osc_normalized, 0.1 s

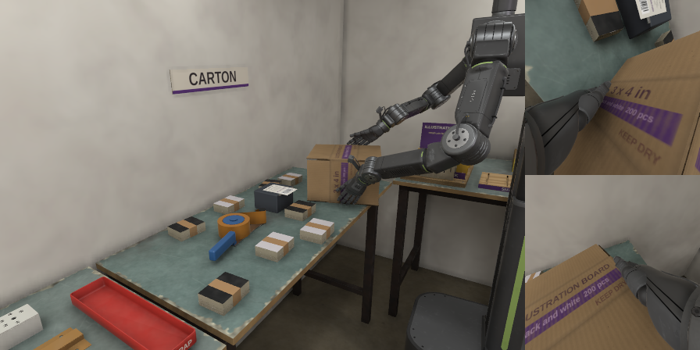R 497 -7 196, 24 75 -62, 81 -51 -30, 24, tips 47 87 63, 22 121 81, 3 128 87, -15 120 84, -33 103 72. L 470 170 91, 37 -92 -13, -40 -28 87, 25, tips 47 -88 62, 22 -121 81, 4 -129 86, -15 -121 82, -33 -104 71. Base. Camera 81 1410 531, 52 -80 -30, -85 -53 -4

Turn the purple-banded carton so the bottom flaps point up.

[0.000, 0.000, 0.000, 0.000, 0.000, 0.000, 0.41, 0.000, 0.000, 0.000, 0.000, 0.000, 0.000, -0.001, 0.007, -0.006, 0.000, -0.007, 0.007, 0.000, 0.000, 0.000, -0.059, -0.017, 0.024, 0.092, -0.294, 0.008, 0.39, 0.000, 0.000, 0.000, 0.000, 0.000, 0.000, 0.000, 0.000, 0.000, 0.000, 0.000, 0.000, 0.000, 0.000, 0.000, 0.000, 0.000, 0.000]
